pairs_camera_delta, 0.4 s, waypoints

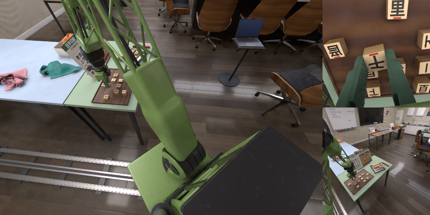R -355 -147 844, 0 57 82, -6 -82 57, 27. Base. Camera 669, 0 -57 -82

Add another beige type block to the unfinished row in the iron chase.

position x=+26 y=-78 z=+45 rotation rx=-0.2 ry=-7.8 rz=-11.3 grip=-6 | base forward=+0 left=+0 turn_left=+0.0
